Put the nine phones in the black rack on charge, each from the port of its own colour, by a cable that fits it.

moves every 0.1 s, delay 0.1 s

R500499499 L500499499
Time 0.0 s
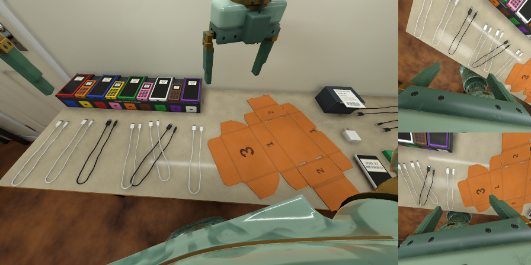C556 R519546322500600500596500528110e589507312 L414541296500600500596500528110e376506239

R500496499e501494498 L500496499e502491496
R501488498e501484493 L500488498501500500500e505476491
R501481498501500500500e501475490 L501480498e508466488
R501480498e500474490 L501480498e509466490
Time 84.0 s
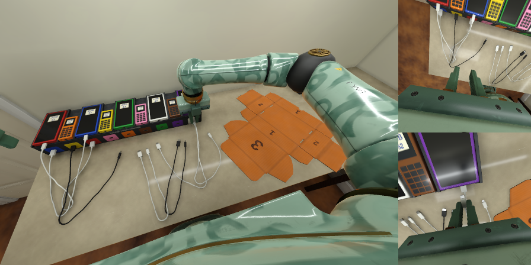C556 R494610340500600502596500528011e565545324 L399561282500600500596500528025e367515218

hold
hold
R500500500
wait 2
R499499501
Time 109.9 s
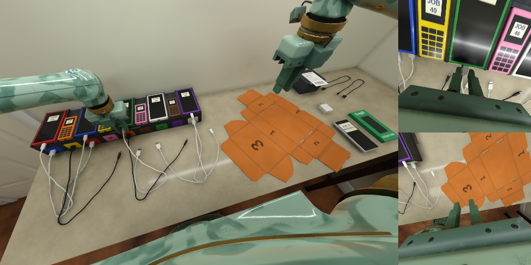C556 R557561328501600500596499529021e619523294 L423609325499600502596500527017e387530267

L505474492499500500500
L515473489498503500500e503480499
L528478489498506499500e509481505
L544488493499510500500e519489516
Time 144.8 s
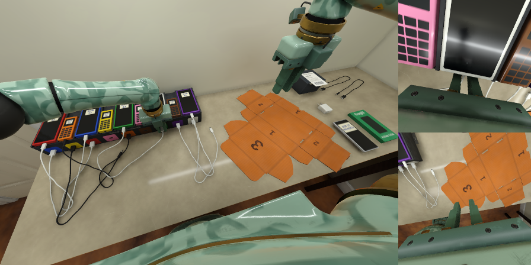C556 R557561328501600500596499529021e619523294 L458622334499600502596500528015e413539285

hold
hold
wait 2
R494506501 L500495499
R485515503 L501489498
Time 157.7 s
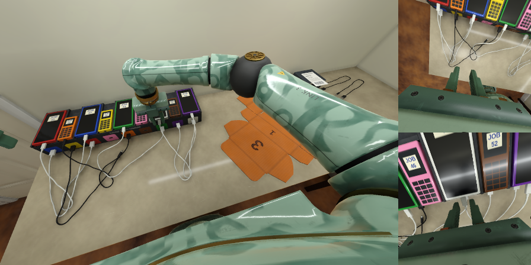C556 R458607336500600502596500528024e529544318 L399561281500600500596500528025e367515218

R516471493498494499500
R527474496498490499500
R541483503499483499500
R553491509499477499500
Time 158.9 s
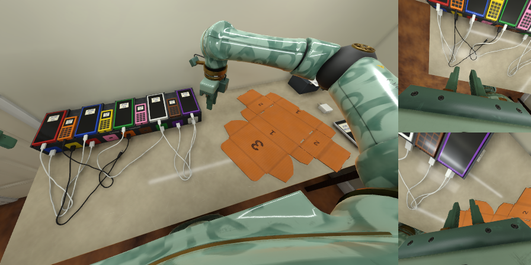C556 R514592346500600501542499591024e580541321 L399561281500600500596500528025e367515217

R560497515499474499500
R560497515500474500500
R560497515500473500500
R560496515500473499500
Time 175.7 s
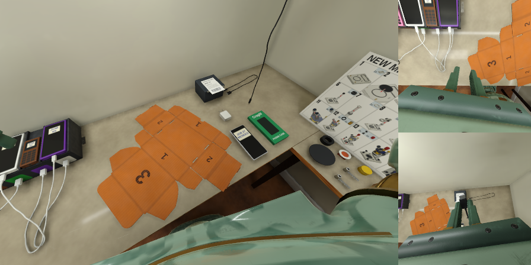C556 R552484385466582546580500560015e573490308 L399561281500600500596500528025e367515217

hold
hold
hold
hold
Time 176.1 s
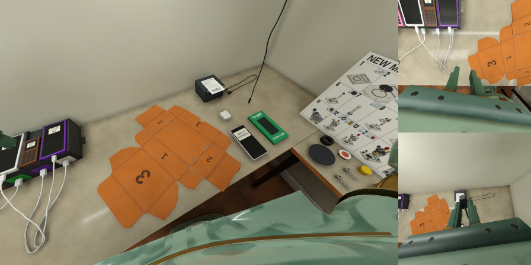C556 R552484385466582546580500560015e573490308 L399561281500600500596500528025e367515217

hold
hold
hold
hold
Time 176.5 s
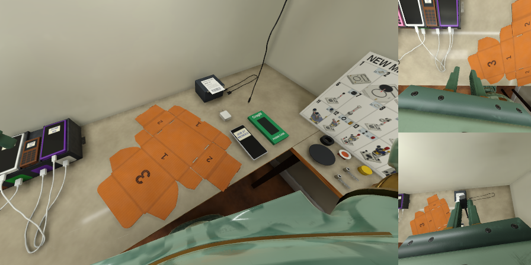C556 R552484385466582546580500560015e573490308 L399561281500600500596500528025e367515217

hold
hold
hold
hold
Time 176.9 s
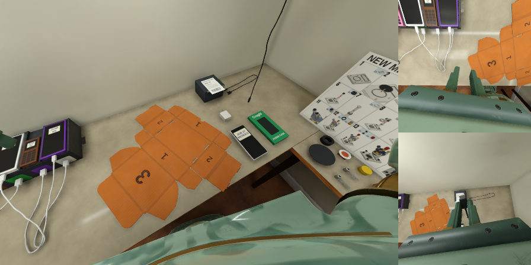C556 R552484385466582546580500560015e573490308 L399561281500600500596500528025e367515217

hold
hold
hold
R494499494500501501500
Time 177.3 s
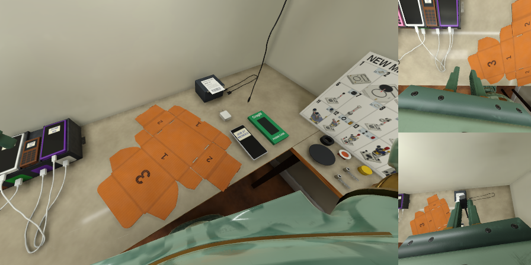C556 R552484385466582546580500560015e573490308 L399561281500600500596500528025e367515217

R486499488
R475500479500502500500
R464500470500503500500
R457501464500504500500
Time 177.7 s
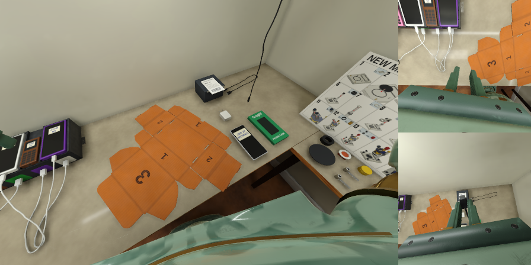C556 R545484379467582547582500557015e579493309 L399561281500600500596500528025e367515217

R454501462499504500500
R454500461499504500500
R453500461499504500500
R455501461499504500500
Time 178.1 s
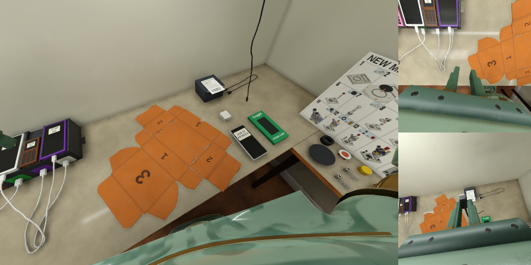C556 R526484364471582550585499552015e582494308 L399561281500600500596500528025e367515217

R458503462498504500500
R468513464496504499500
R481525467494504498500
R496539470491504496500
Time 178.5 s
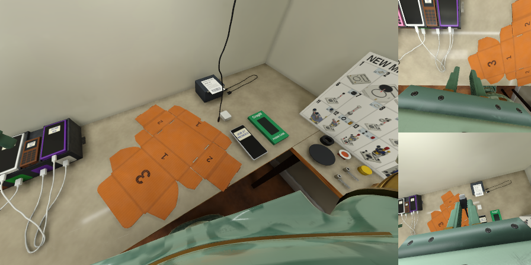C556 R511488349475584549589500546015e578488305 L399561281500600500596500528025e367515218

R507549472488504494500
R512554473486504494500
R514555473485505494500e517514504
R514555473485505494500
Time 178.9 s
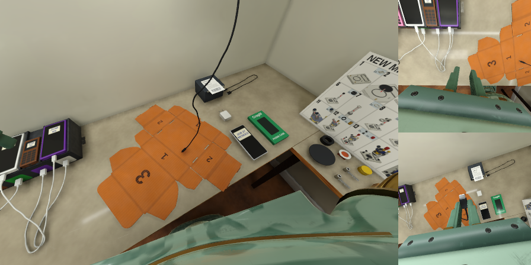C556 R513508337484592536591500541015e584490305 L399561281500600500596500528025e367515218

R514555472485504494500
R513555472485504494500
R513554473486504495500
R512551474486504495500
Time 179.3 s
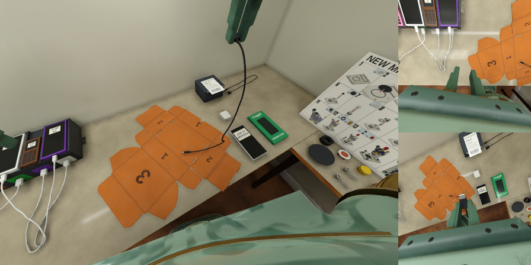C556 R518532326494598517594500535015e590497307 L399561282500600500596500528025e367516218

R512546475487504496500
R509535481490503497500
R506522488494502498500
R502510494
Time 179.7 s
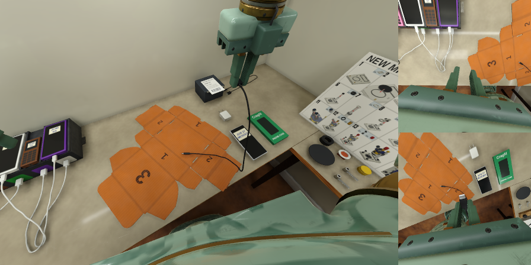C556 R522549317499600502595500530015e594504309 L399561282500600500596500528025e367515218

hold
R500500499
hold
hold
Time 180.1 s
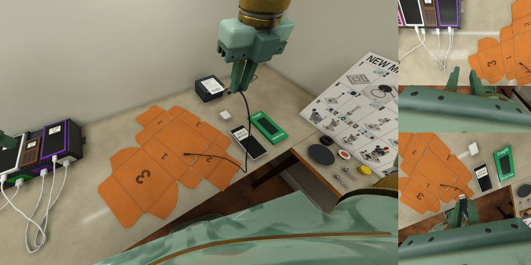C556 R523551316500600500596500530015e594505309 L399561282500600500596500528025e367515218

hold
hold
hold
hold
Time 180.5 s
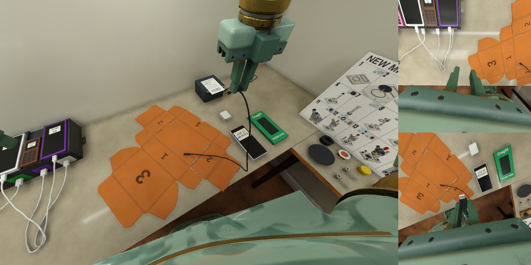C556 R523551316500600500596500530015e594505309 L399561282500600500596500528025e367515218

hold
hold
hold
hold
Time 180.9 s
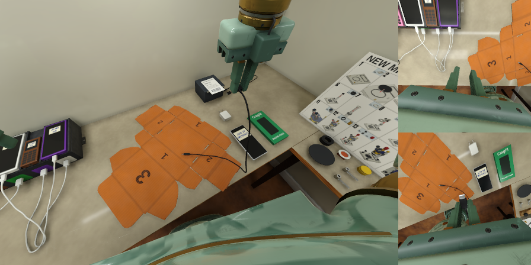C556 R523551316500600500596500530015e594505309 L399561282500600500596500528025e367515218

B500502501
B500507505
B501515510
B501524515
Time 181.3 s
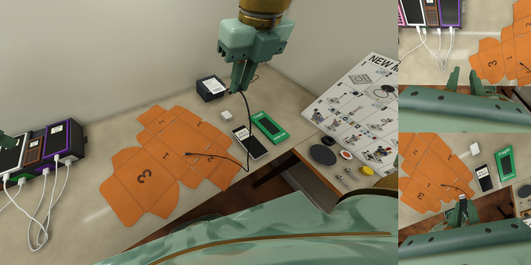C556 R522551316500600500596500530015e595505309 L398561281500600500596500528025e367515218

B502532519
B502539524
B502545529
B501550532
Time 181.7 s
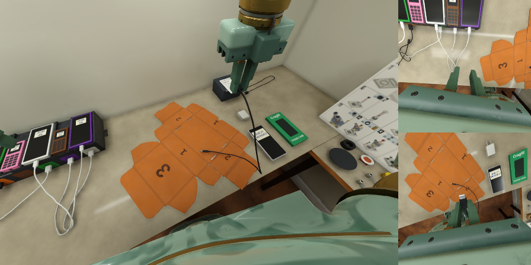C556 R522551316500600500596500530015e597505308 L398561281500600500596500528025e369515219

B501555535
B501559538
B502562539
B502563540
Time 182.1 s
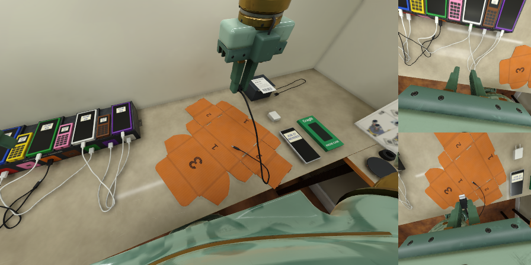C556 R522551316500600500596500530015e599505308 L398561281500600500596500528025e370515220

B502563540
B501562540
B501560538
B502558537
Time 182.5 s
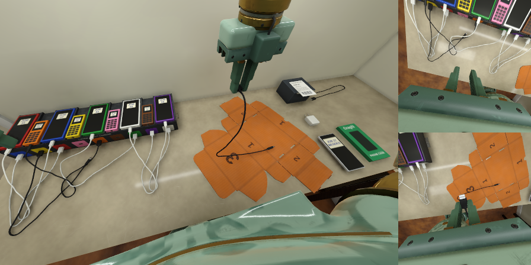C556 R523551316500600500596500530015e599505308 L399561281500600500596500528025e370515220

B502553534
B502549531
B501543527
B501536523
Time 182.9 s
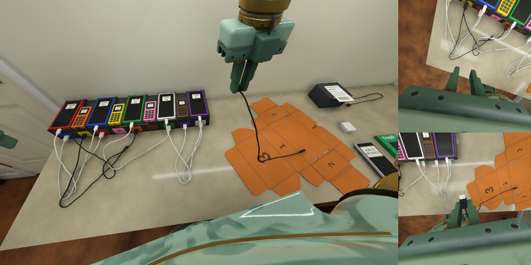C556 R523551316500600500596500530015e598505309 L399561282500600500596500528025e370516219

B501528518
B501520513
B501512508
hold
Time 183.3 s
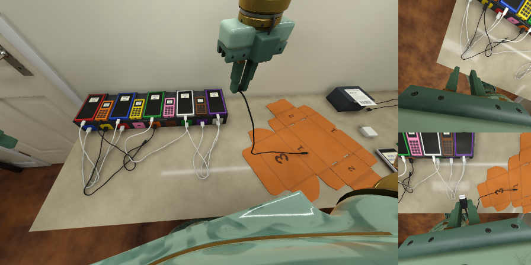C556 R523551316500600500596500530015e596505309 L399561282500600500596500528025e368516218

hold
hold
hold
hold
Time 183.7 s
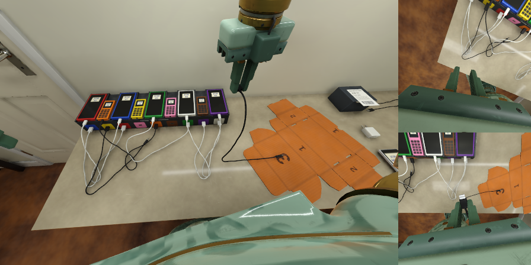C556 R522551316500600500596500530015e594505309 L398561282500600500596500528025e367515218

hold
hold
hold
hold
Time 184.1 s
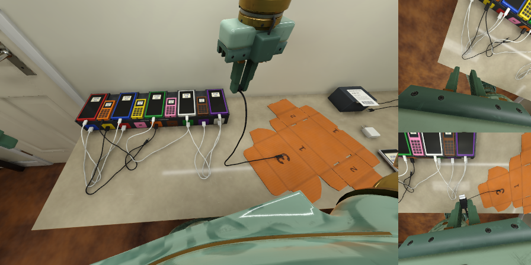C556 R522551316500600500596500530015e594505309 L399561282500600500596500528025e367515218

hold
hold
hold
hold
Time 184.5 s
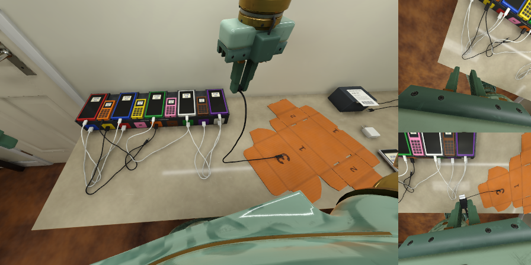C556 R522551316500600500596500530015e594505309 L399561282500600500596500528025e367515218

R494505500500501500500
R487512501500502500500
R476522503500503500500
R467531504500504500500
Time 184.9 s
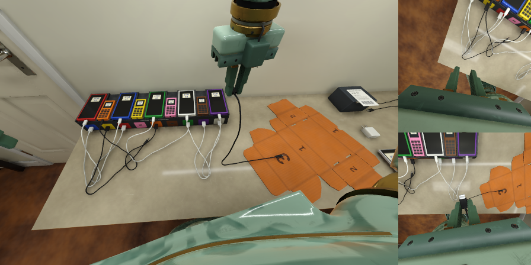C556 R519555317500600500596500528015e592506311 L399561282500600500596500528025e367515218

R461537505500505501500
R458539505501505501500
R457540505501505501500
R457540505500505501500
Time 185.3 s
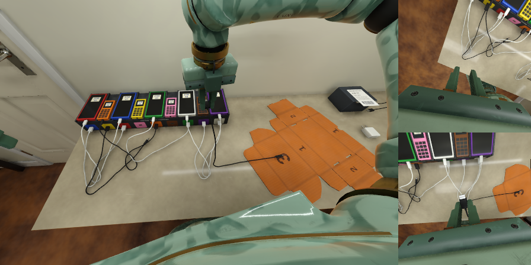C556 R502570319501600500598499521015e577511318 L399561282500600500596500528025e367515218

R457540505500505501500
R457541505501506501500e458530509
R457541505501506501500e457531505
R458540506501505501500
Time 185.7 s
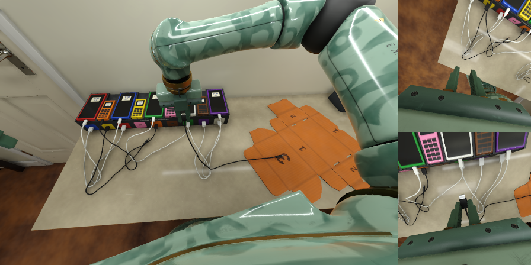C556 R485587321501600500599499513015e558521323 L399561281500600500596500528025e367515218

R464540507501504501500
R472542508501504501500
R483542511
R491541513502501501500
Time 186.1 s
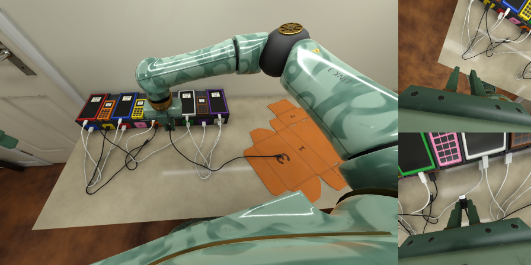C556 R471605324501600500600499507015e543534323 L399561282500600500596500528025e367516218

R497537514
R499531514502500501500
R500521512
R500512510
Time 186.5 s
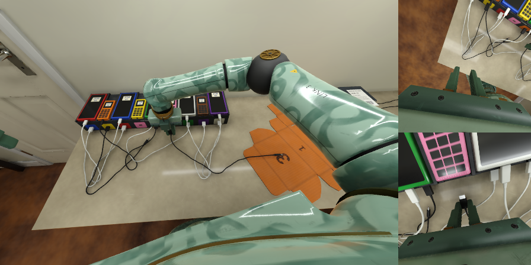C556 R469620330500600502600500507015e539544322 L399561282500600500596500528025e367516218

R500504508
R500501506
R500500505
R500500505
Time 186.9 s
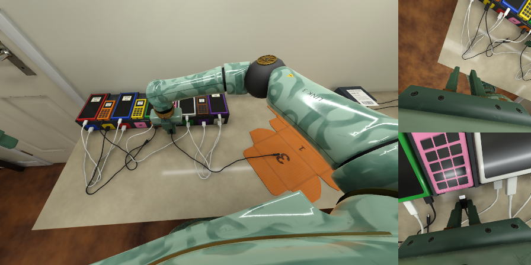C556 R469622333500600502600500507015e538547321 L399561282500600500596500528025e367516218

R500499504
hold
R500499501
hold
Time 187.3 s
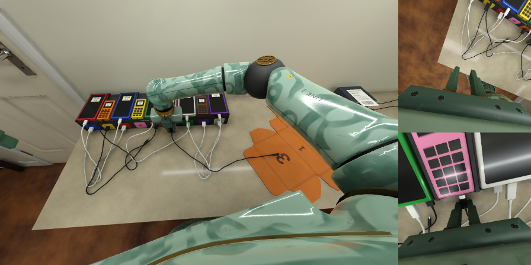C556 R469622335500600502600500507015e538547321 L398561282500600500596500528025e367516218

hold
hold
R500499501
R500499503
R500498505
